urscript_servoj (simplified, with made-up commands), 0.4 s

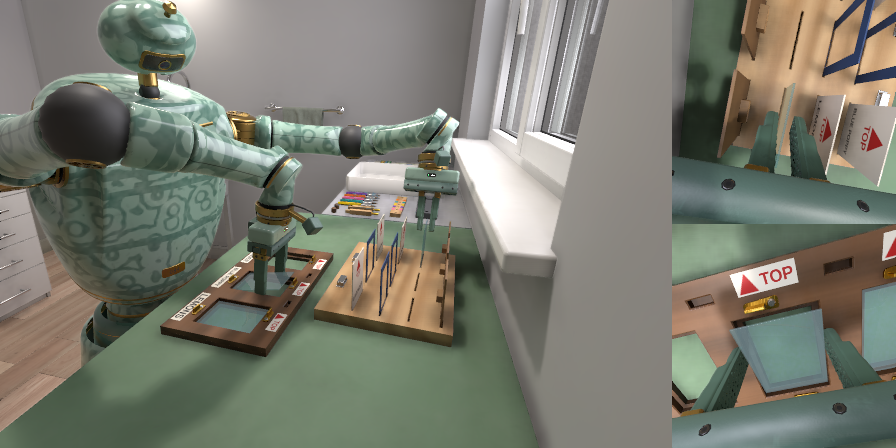R joints 124 5 -110 99 132 -86 95, 457 24 29, -8 -4 -100, 32 -95 1, 75. L joints 101 49 -69 75 130 -108 -12, 654 301 103, 11 -33 -94, -95 -30 0, 14. Torso joints 144. Base. Camera 926 -443 377, -53 78 -34, 82 57 2
right: servoj([2.1626, 0.0832, -1.9140, 1.7295, 2.3061, -1.4999, 1.6516])
right: rq_move(81)
left: servoj([1.7656, 0.8565, -1.2077, 1.3135, 2.2752, -1.8774, -0.2147])
left: rq_move(223)
set_torso([0.144])
set_base([0.000, 0.000, 0.0000])

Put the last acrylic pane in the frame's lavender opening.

right: servoj([2.1809, 0.0933, -1.9025, 1.7423, 2.3212, -1.5043, 1.6536])
right: rq_move(47)
left: servoj([1.7894, 0.8528, -1.2098, 1.3061, 2.2973, -1.9040, -0.1978])
left: rq_move(255)
set_base([0.000, 0.000, -0.0004])
